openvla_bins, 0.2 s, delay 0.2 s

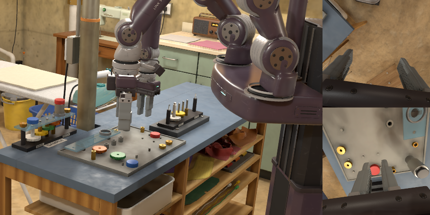R -63 17 1987, -8 96 28, -86 -21 47, 24. L -100 29 1391, -8 95 29, 13 30 -95, 94. Base. Camera 712, 8 -95 -29

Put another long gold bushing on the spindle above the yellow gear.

106 140 99 128 128 128 65 128 128 128 128 128 128 255 128 128 128
